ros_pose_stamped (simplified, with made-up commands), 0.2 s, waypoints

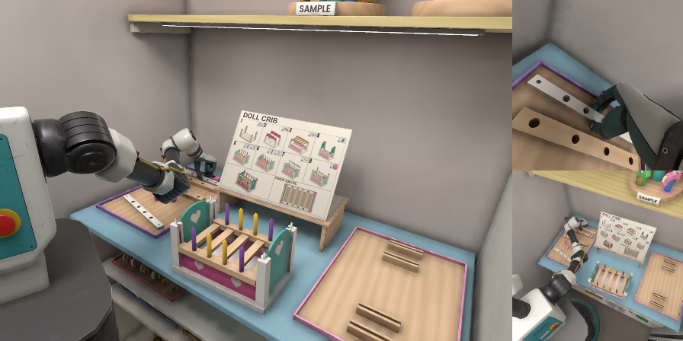R 494 -661 20, 0 0 -100, 29 -96 0, 18, tips 15 30 124, 24 63 125, 7 63 125, -10 40 58, -21 40 53. Base. Camera -642 -106 601, 74 -54 -40, -58 -82 3
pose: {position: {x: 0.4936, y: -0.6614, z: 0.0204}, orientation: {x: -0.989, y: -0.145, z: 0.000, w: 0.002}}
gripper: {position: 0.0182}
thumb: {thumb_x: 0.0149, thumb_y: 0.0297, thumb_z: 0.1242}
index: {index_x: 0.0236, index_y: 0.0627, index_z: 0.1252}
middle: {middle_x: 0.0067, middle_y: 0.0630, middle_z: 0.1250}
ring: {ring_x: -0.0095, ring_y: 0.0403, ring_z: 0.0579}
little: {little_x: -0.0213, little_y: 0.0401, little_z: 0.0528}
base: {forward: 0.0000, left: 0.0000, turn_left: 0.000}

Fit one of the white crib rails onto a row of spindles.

pose: {position: {x: 0.4935, y: -0.6619, z: 0.0338}, orientation: {x: -0.990, y: -0.145, z: 0.000, w: 0.002}}
gripper: {position: 0.0035}
thumb: {thumb_x: 0.0162, thumb_y: 0.0413, thumb_z: 0.1212}
index: {index_x: 0.0227, index_y: 0.0556, index_z: 0.1233}
middle: {middle_x: 0.0062, middle_y: 0.0568, middle_z: 0.1222}
ring: {ring_x: -0.0096, ring_y: 0.0410, ring_z: 0.0569}
little: {little_x: -0.0208, little_y: 0.0401, little_z: 0.0523}
base: {forward: -0.0001, left: 0.0002, turn_left: 0.000}
